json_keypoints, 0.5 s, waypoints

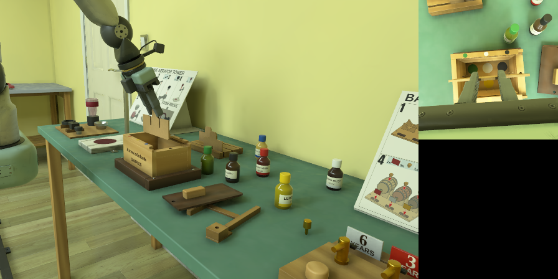R 426 -137 181, 44 -3 -90, 0 -100 4, 31. Camera -11 -947 332, 60 77 -24, 79 -61 3
{"arm": {"points": [373.3, -132.8, 288.5, 426.0, -111.3, 179.8, 426.0, -162.3, 181.7]}}

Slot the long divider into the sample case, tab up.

{"arm": {"points": [373.8, -135.5, 239.7, 426.3, -115.6, 131.7, 426.3, -156.6, 131.9]}}
